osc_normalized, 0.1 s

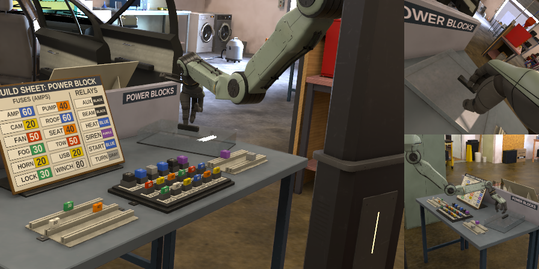R 802 -107 103, -1 0 -100, 68 -73 -1, 37, tips 19 28 149, 31 84 150, 8 84 150, -13 49 79. Base. Camera -966 1119 613, 78 -57 -25, -57 -81 8

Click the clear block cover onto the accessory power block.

[0.063, -0.045, 0.002, -0.002, 0.003, -0.068, 0.35, 0.000, 0.000, 0.000, 0.000, 0.000, 0.000, 0.000, 0.000, 0.000, 0.000, 0.000, 0.000, 0.000, 0.000, 0.000]
